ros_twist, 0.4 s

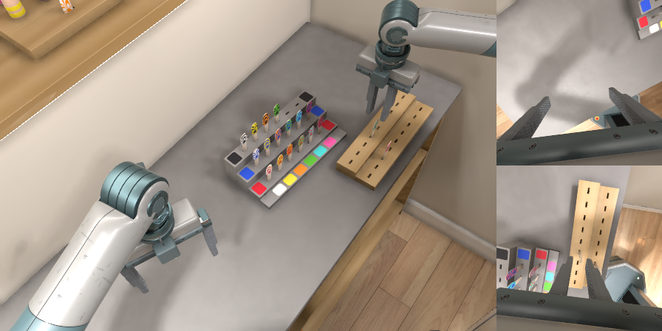R 626 -269 129, 0 0 -100, -93 -38 0, 28. L 471 315 213, 0 0 -100, 0 -100 0, 128. Base. Camera 123 288 952, 53 -21 -82, -47 -88 -8

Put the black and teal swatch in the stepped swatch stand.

right_twist: {linear: {x: -0.002, y: 0.001, z: -0.097}, angular: {x: 0.00, y: 0.00, z: 0.00}}
right_gripper: {position: 0.028}
left_twist: {linear: {x: 0.000, y: 0.000, z: 0.000}, angular: {x: 0.00, y: 0.00, z: 0.00}}
left_gripper: {position: 0.128}
cmd_vel: {linear: {x: 0.000, y: 0.000}, angular: {z: 0.000}}
